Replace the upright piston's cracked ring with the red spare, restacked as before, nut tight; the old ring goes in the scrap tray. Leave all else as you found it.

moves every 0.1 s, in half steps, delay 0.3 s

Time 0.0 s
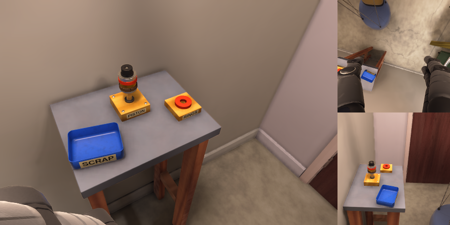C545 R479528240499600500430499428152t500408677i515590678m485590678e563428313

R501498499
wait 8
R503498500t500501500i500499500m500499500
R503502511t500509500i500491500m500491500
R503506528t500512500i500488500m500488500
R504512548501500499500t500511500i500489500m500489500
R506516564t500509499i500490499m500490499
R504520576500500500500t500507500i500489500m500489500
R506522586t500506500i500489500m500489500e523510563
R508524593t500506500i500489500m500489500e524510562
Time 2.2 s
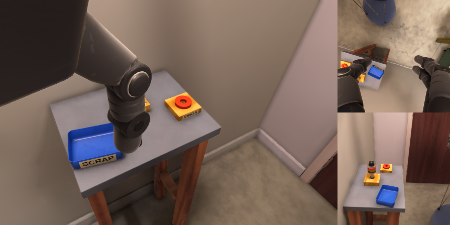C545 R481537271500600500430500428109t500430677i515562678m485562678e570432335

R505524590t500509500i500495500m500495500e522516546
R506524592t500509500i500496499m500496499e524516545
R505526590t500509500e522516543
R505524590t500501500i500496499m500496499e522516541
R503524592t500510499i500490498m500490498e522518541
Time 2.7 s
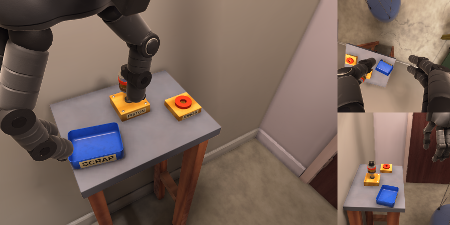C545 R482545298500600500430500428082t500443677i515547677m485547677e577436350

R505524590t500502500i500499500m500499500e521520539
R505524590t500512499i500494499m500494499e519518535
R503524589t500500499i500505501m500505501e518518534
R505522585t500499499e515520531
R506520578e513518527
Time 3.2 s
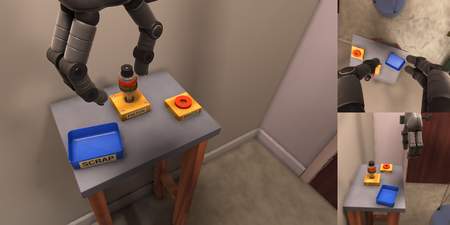C545 R483552324500600500430500428064t500453676i515540676m485540676e585441362

R503516564e510516521
R501512548e505512515
R500506523
R502500504
hold
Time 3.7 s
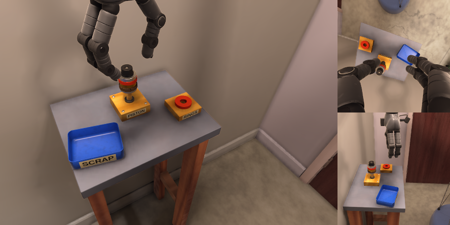C545 R485559348500600500430500428069t500453675i515545677m485545677e590445370

hold
hold
hold
R498498496
R498496493
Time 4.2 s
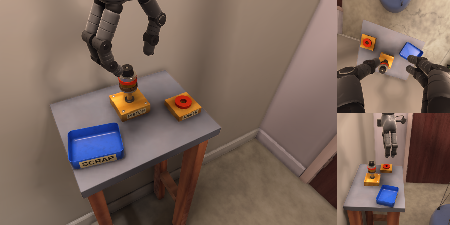C545 R485560351500600500430500429069t500453675i515545677m485545677e590445371

hold
hold
hold
R499502510t500506492i500493487m500493487
R493506524t500510486i500489483m500489483
R488512538t500511484i500490485m500490485
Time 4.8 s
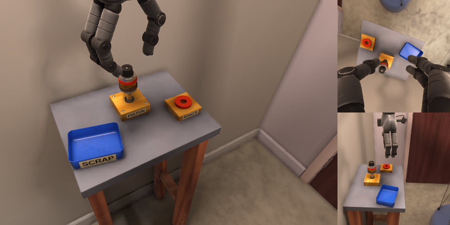C545 R485560351500600500430500428069t500453675i515545677m485545677e590445371

R487516548t500509490i500496493m500496493
R486518558i500497498m500497498
R484520563t500503499i500496500m500496500e487520507
R486518553t500501502i500498500m500498500
R490512540t500501504i500492498m500492498
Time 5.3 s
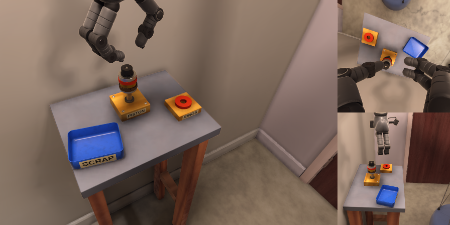C545 R482563361500600500430500429044t500467659i515533660m485533660e589448373

R493504521t500501500i500499500m500499500
hold
hold
hold
R500504497500538500500t500503499i500497500m500497500
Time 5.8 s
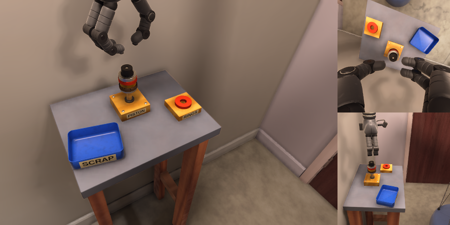C545 R479567373500600500430500429036t500469660i515527659m485527659e587452374

R500512497500574500500t500504498i500497499m500497499e495536526
R500520500500586500500t500502500i500497500m500497500e492540526
R500520500500586500500t500504499i500496499m500496499e492542526
R500524497500588500500t500500501i500500501m500500501e491548527
R499526499503588500500t500503498i500497499m500497499e492550526
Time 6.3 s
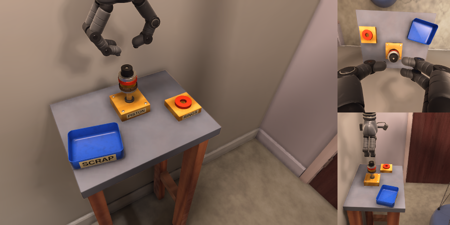C545 R479569373500600500409500458032t500472658i515527660m485527660e587455377

R499526499503586500500t500499501i500501501m500501501e491550524
R500522497500586500500e493544521
R500516497500586500500t500498501e493540519
R500512497500580500500i500501500m500501500e493536516
R500504497500548500500
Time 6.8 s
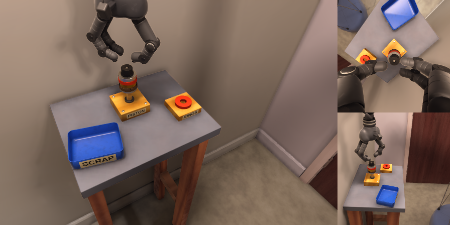C545 R479577374500600500408500540028t500474658i515525660m485525660e585467384

R501500496500516500500
hold
R500496497
hold
R500502497e494500497
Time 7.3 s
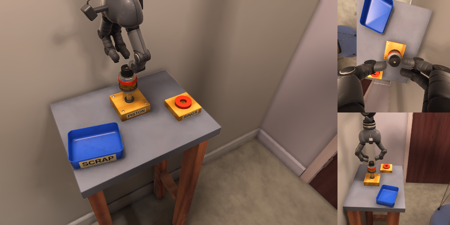C545 R479579374500600500437500578031t500472659i515526660m485526660e585473387

R501508496e494494494
R501508496e494496494
R500506497e494502497
R500508497e494504497
R501510499e494502497
R501508499e494506500
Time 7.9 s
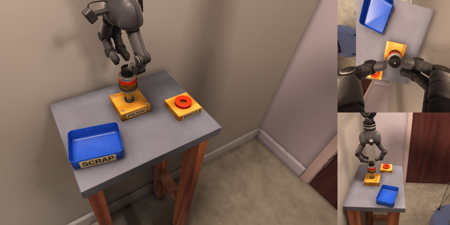C545 R479581374500600500437500577031t500472659i515526660m485526660e585472386

R500508497
R500510497
R500508497
R500508497
R500508497
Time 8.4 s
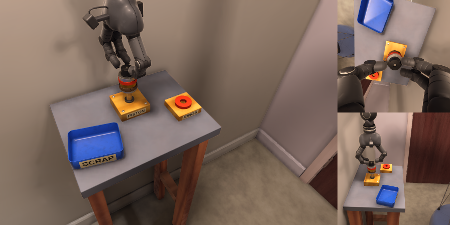C545 R479584374500600500437500577031t500472659i515526660m485526660e584472386

R500508497
R500508497
R500498497
R501496496
hold
